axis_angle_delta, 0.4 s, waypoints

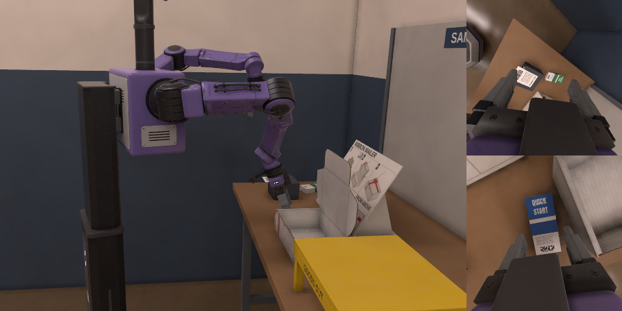R 519 -148 62, 31 -21 -93, -55 -83 1, 68. L 612 249 358, 26 13 -96, 95 12 28, 94. Base. Camera -292 -1394 603, 42 88 -24, 91 -42 2

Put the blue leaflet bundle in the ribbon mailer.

right position: 1.4 -1.0 -4.3; rotation: 0.60 -0.68 0.43 0.2
left position: 0.0 0.0 0.0
